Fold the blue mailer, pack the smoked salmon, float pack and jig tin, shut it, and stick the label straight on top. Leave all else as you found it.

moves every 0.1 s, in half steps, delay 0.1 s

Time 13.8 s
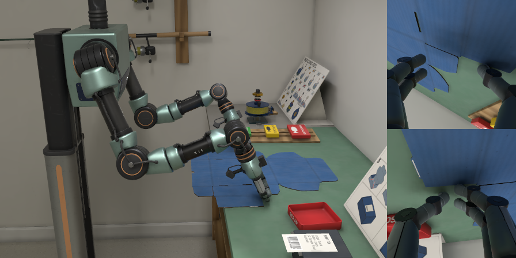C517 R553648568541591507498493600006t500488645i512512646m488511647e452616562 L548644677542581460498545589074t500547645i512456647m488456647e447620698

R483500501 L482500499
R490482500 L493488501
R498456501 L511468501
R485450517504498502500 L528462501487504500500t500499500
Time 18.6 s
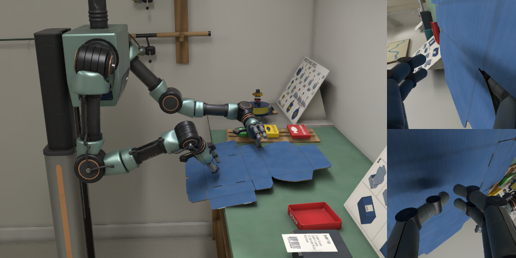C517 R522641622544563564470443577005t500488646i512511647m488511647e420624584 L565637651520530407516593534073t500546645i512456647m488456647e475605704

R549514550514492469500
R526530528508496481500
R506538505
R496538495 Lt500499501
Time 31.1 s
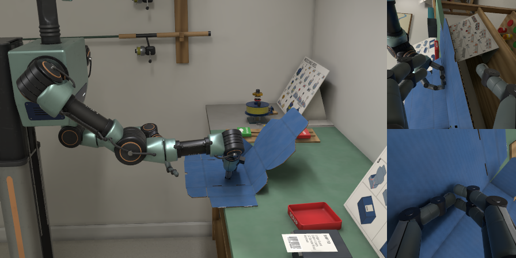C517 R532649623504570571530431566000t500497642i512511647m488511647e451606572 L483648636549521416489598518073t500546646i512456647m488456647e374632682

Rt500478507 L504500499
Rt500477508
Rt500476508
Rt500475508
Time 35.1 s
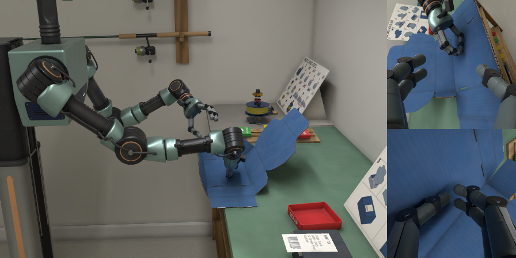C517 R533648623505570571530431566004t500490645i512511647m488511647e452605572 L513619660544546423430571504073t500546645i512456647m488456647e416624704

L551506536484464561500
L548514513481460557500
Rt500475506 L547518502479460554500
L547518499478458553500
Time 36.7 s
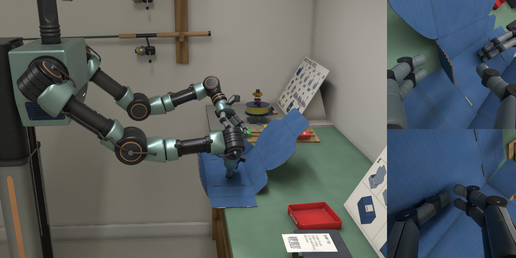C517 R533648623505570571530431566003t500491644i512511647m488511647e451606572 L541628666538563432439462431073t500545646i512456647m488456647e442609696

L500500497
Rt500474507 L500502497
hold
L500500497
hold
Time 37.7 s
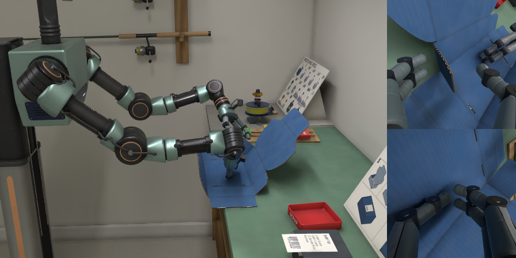C517 R533648623505570571530431566003t500490644i512511647m488511647e451606572 L546635658536563431437462432073t500545646i512456647m488456647e447605689

L519536455502504496500
L504524466501508492500
L485512484500518480500
L470502498498528468500
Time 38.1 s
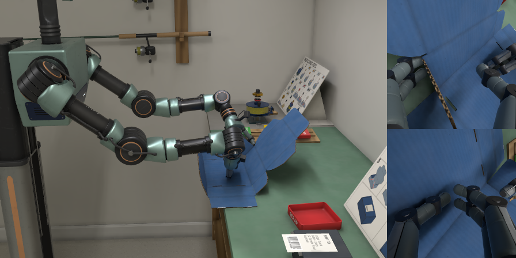C517 R533648623505570571530431566003t500490644i512511647m488511647e451606572 L549641650536562430432465435073t500545646i512456647m488456647e448604685

L465502510499534460500
L465506510503536458500
L468512507508534458500
Rt500474507 L468516504515532458500i500502500
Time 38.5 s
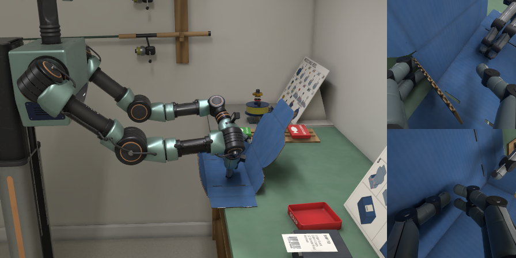C517 R533648623505570571530431566003t500490644i512511647m488511647e451606572 L542642651534553422412489454074t500545646i512454647m488455647e442610689

L474518505518526458500i500503500
L482520506518522461500
L488524507512516473500i500504500m500502500
L493524508
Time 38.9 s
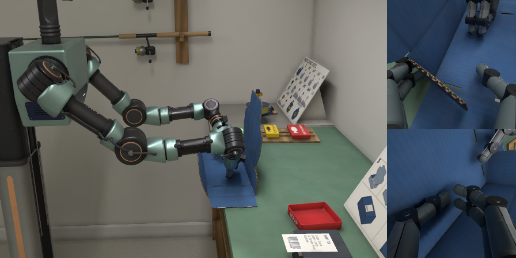C517 R533648622505570571530431566003t500490644i512511647m488511647e451606572 L537646653535552422406521471075t500545646i512453646m488454647e437614690

L495526509500500500500i500505500
L493532511i500503500
L493534511t500496500i500504500m500504500
Rt500474506 L496532511t500494500i500506500m500506500
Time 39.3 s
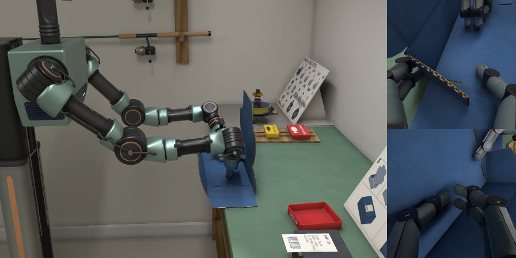C517 R533648622505570571530431566003t500490645i512511647m488511647e452605572 L536647653535550421406522472073t500544645i512453646m488454647e437614691

Lt500497500i500505500m500505500
Lt500498500i500504500m500504500
R494522495t500471505i500502500m500503500 Lt500499500i500502500m500503500
R498502497t500461503i500511500m500511500 Lt500501500m500502500
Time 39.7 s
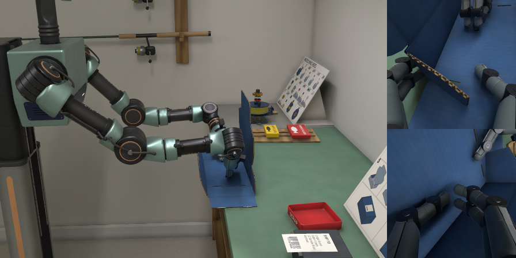C517 R533648622505570572530431566004t500490645i512511647m488511647e452605572 L536647653535550420406521472073t500543645i512453646m488454647e438614691

R502474496498502504500t500450499i500519500m500519500
R504456472497498500500t500448496i500525500m500525500
R502450443495492491500t500459494i500519500 Li500501500m500502500
R497462427494480476500t500475495 Lt500501500
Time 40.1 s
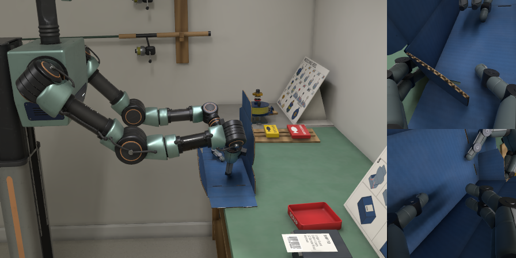C517 R534639617505571570527431567076t500442644i512535647m488535647e452605569 L536647653535550420406520472074t500544645i512453646m488453647e438614691

R493478429493468462500t500498499m500505500
R492488431490460455500t500519504 Li500503500
R491490433490458452500t500524504 Lt500499500m500503500
R491490433492458453500 Lt500499501
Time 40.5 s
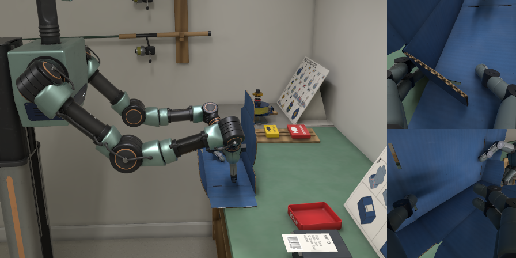C517 R532635602509573568488433573072t500450645i512539647m488539647e449609560 L536647653535550420406520472074t500544645i512452646m488453646e438614691

R492492431492458453500t500509501
R492492431490458452500t500504500
R495492435490460455500 L496530511
R511498446492466461500 Li500504500
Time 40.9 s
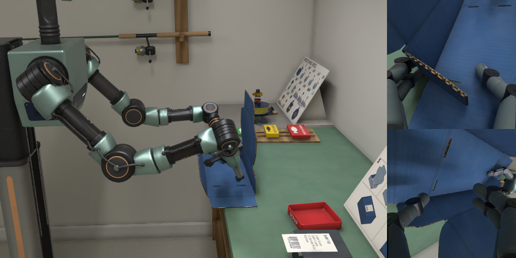C517 R530634587514573567446450567063t500459645i512539647m488539647e446611550 L536647653534550420406520472074t500544645i512452646m488453646e438614691

R531506456494474469500 Lt500499500
R553514474497486482500
R567518491
R570520506
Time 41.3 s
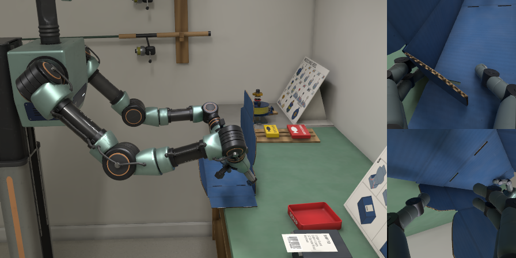C517 R540636580517572567431460560063t500459645i512539647m488539647e452604547 L536647653534550421406520472074t500544645i512452646m488453646e438614691

R553516532 Li500503500
R528510559497500500500 Lt500500501
R493504556
R464500535 Lm500502500
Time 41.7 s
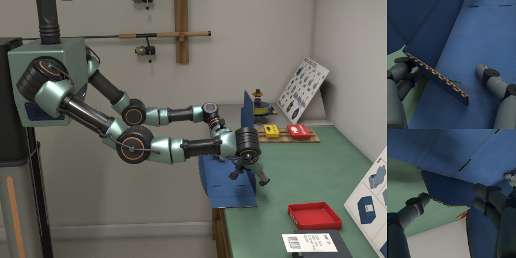C517 R546638588517573566430461560063t500459645i512539647m488539647e457599554 L537647653534550420406520472074t500544645i512452646m488453646e438614691

R442502517 Lt500499500m500503500
R431500518 Lt500498500i500504500
R432500533
R441502551 Lt500499500i500502500
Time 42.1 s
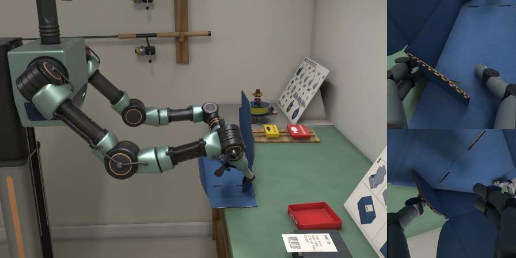C517 R533638592517573566431462561064t500458645i512539647m488539647e445612554 L536647653534550420406520472073t500543645i512453646m488454646e438614691

R460512566t500502500 Lt500501500m500502500
R483522573
R509522577t500503500 Li500501500
R527516570
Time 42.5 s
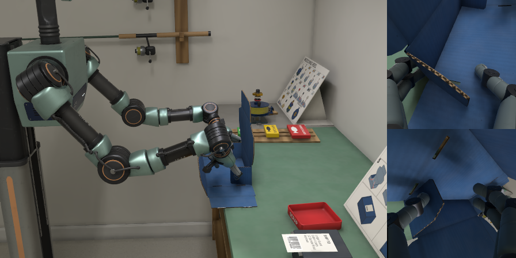C517 R528642606517573566431461561063t500459645i512539647m488539647e441616564 L536647653535550420406520472073t500544645i512453646m488453646e438614691

R524508547
R509502515
R490498480 Lt500501501m500501500
R477494457
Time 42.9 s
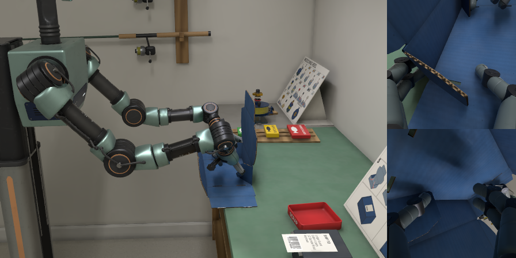C517 R530642610517573566431461561061t500461645i512539647m488539647e443615567 L537647653534550420406520472075t500544645i512452646m488453646e438614691

R480490442t500499500 Lm500502500
R494482439 Lt500499500i500503500m500503500
R512482440 Lt500499500i500504500m500504500
R523482444501502502500t500499500
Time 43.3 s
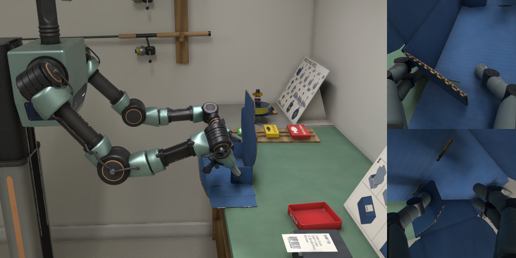C517 R528639598517573566431461561062t500460645i512539647m488539647e442616558 L536647653534550420406520472074t500544645i512452646m488453646e438614691

R503470458507516515500
R470452475512534531500
R447442488515544542500 Lm500503500
R444440490516546543500
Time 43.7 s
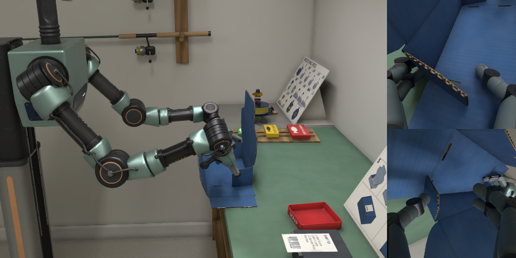C517 R524630591518571568453446569062t500460645i512539647m488539647e440616550 L536647653534550420406520472074t500544645i512452646m488453646e438614691

R440450491519546544500 Lt500500501i500503500
R433464491519546544500 Lm500502500
R423478492518544547500
R420494494517540545500
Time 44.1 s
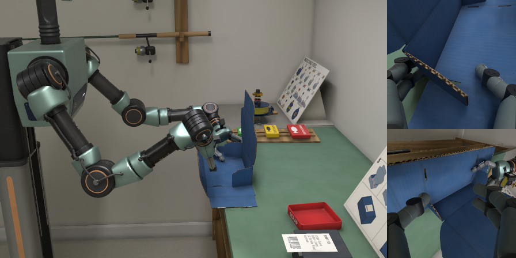C517 R510622588519568571497428570062t500460645i512539647m488539647e430621542 L536647653534550420406520472074t500544645i512452646m488453646e438614691

R443530501512526531500 Lm500503500
R475564510
R501572512
R521556507
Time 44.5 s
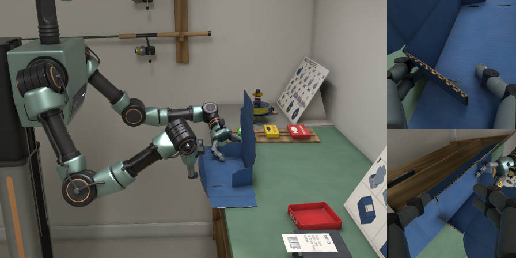C517 R502632589518567572515425565062t500460645i512539647m488539647e420625540 L536647653534550420406520472074t500543645i512452646m488453646e438613691

R546522505
R569492507
R576478527
R569480550
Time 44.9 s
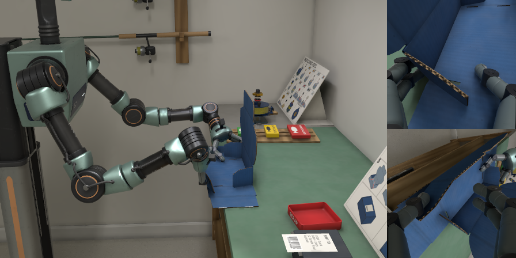C517 R514633591518567573515425565064t500458645i512539647m488539647e430622546 L536647653534550421406520472074t500543645i512452646m488453646e438613691

R550494568
R530512578t500502500
R501526580
R478528576t500502500 Lm500502500
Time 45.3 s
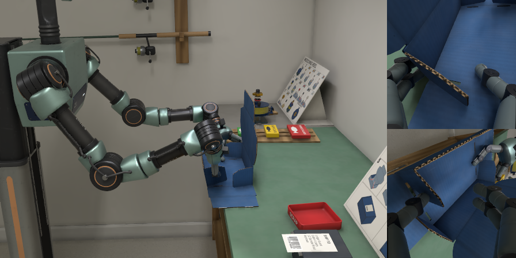C517 R521634605518567572514426565063t500459645i512539647m488539647e435620560 L536647653534550420406520472074t500544645i512452646m488453646e438614691

R477518548
hold
R513496485
R528490461
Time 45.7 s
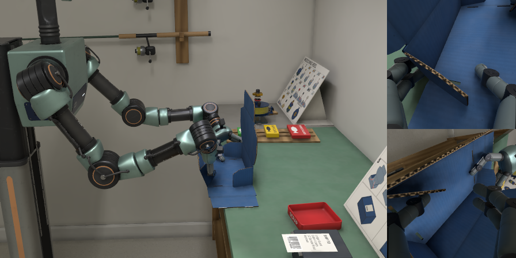C517 R518636610518567572514426565062t500460645i512539647m488539647e433622565 L536647653535550420406520472074t500544645i512452646m488453646e438614691

R524490466
R510496487
Rt500499500
hold
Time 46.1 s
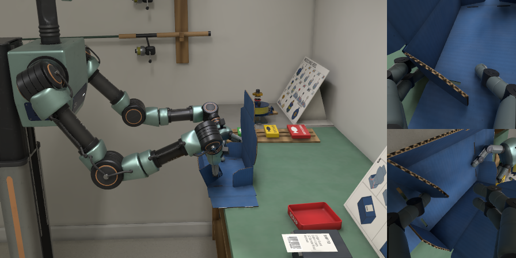C517 R521635605518567572514426565062t500460645i512539647m488539647e436620561 L536647653534550420406520472074t500544645i512452646m488453646e438614691

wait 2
R502502503
R504502505
R504502505
hold
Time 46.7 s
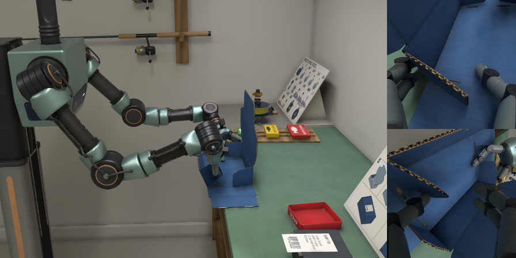C517 R522635606518567572514426565062t500460645i512539647m488539647e436620561 L536647653534550420406520472074t500544645i512452646m488453646e438614691

hold
R502498499
R500488477
R497480454t500499501
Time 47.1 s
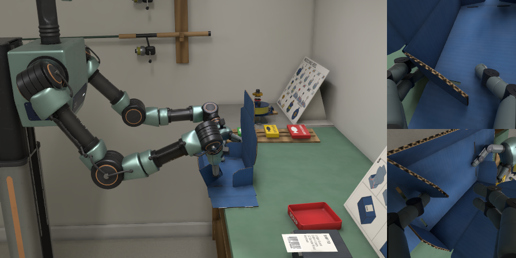C517 R522634604518567572514426565063t500459645i512539647m488539647e436620559 L536647653534550420406520472074t500544645i512452646m488453646e438614691

R486484440
R476492443t500501500
R483498465
hold
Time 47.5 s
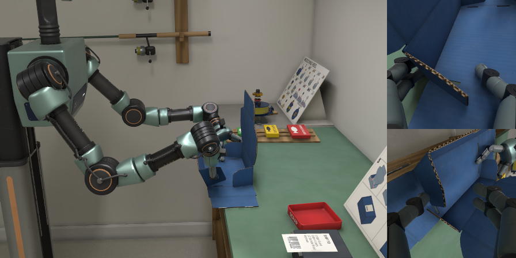C517 R518632593518567572515426565062t500460646i512539647m488539647e433621549 L536647653534550421406520472074t500543645i512452646m488453646e438614691

R501500502500500500500
R501500504t500499500
hold
R499498498t500504500i500496500m500496500 Lm500503500
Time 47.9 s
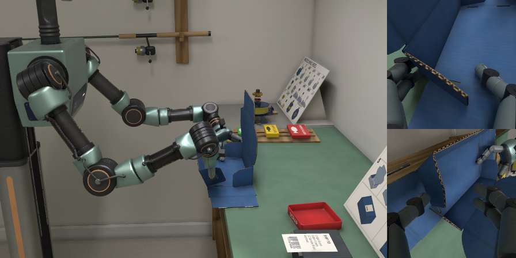C517 R518632593518567572514425565063t500459646i512539647m488539647e433621549 L536647653534550420406520472074t500543645i512452646m488453646e438614691

R482482471502504503500t500505500i500495500m500495500
R466470446508510507500t500505500i500495500m500495500
R466486450521524514500t500505500i500495500m500495500
R477508470533536523500t500505500i500495500m500495500
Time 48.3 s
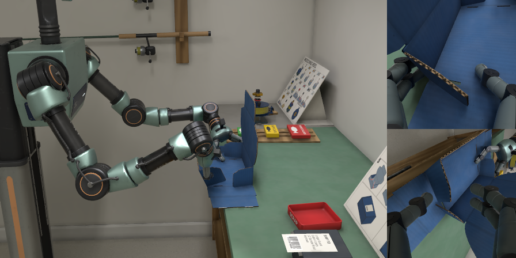C517 R513628584522563575523422558052t500465646i512534647m488534647e427621537 L536647653534550420406520472074t500544645i512452646m488453646e438614691

R484522482538544529500t500503499i500497499m500497499
R485522484539546528500t500511497i500491498m500491498
R483522485539544528500t500504499i500497499m500497499
R483522485539544528500t500508499i500494499m500494499
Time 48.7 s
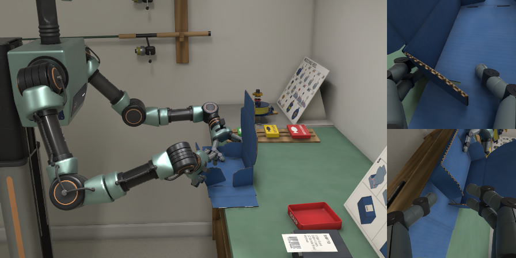C517 R509632580536546581554419523036t500474644i512527646m488527645e411623527 L536647653534550420406520472074t500544645i512452646m488453646e438614691

R483522485538546529500t500496502i500503501m500502501
R482522486538548529500
R482520486538546526500
R483520485539546528500
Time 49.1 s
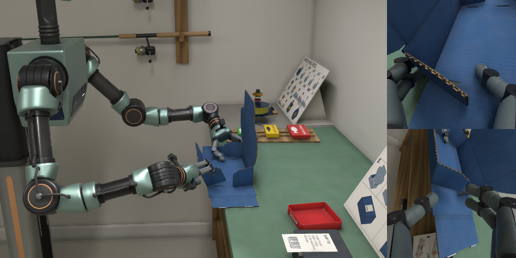C517 R506636576555533577570431480041t500470646i512529646m488529646e396623521 L536647653534550420406520472074t500544645i512452646m488453646e438613691

R485520487539546528500t500499500
R484520489538544526500
R483520488538546526500
R485518487536546527500
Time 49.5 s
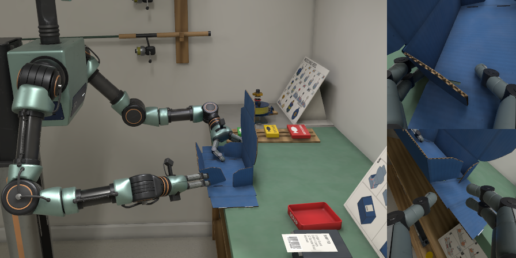C517 R503640573572526564568457441042t500469646i512529647m488529646e382622522 L536647653534550420406520472074t500544645i512452646m488453646e438613691

R483520488538546529500
R484518489536544527500
R487518490538544526500
R488516491535542526500
